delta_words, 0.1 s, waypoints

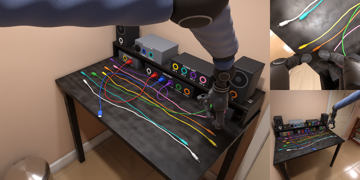R 346 691 705, 8 100 4, -2 -4 100, 18, tips 0 -21 159, 15 19 160, -15 20 161. Base. Camera 775, 1 60 80, 100 -1 0

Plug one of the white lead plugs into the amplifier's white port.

R left 5 near 12 cw 5 open 1t500500500i500500500m500500500 B500500500
